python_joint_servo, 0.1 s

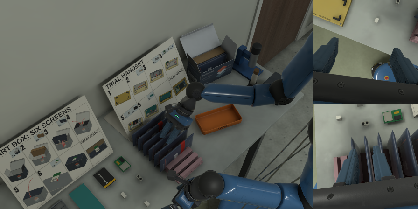R joints -16 6 87 32 -65 127, 529 25 166, 31 59 -75, 89 -46 0, 28. L joints 18 -16 127 8 -83 146, 419 292 230, 47 0 -88, -26 -96 -14, 94. Torso joints 845. Base. Camera 311 774 1390, 20 -58 -79, -94 -33 0
right.servo_j([-0.280, 0.110, 1.517, 0.557, -1.143, 2.220])
right.gripper.move(0.028)
left.servo_j([0.317, -0.282, 2.210, 0.148, -1.455, 2.545])
left.gripper.move(0.094)
torso.move(0.845)
base.move(0.000, 0.000, 0.000)

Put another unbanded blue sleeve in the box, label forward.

right.servo_j([-0.284, 0.111, 1.468, 0.564, -1.095, 2.204])
right.gripper.move(0.025)
left.servo_j([0.315, -0.283, 2.210, 0.147, -1.455, 2.546])
